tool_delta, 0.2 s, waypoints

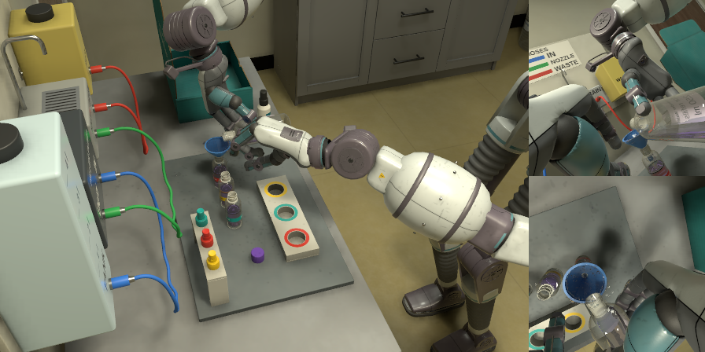R -44 752 980, 73 52 -44, -27 81 52, 46, tips 22 24 153, 30 90 155, 6 90 155. L -58 764 895, -64 74 22, 71 68 -20, 10, tips 21 -37 153, 24 -79 154, 8 -54 93. Base. Camera 901, -1 67 74, 100 2 0

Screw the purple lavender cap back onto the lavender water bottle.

R500501501498502497485t503534491i499478494m501488497 L489502494494500501510t500508500i499492500m500500500 B500500500
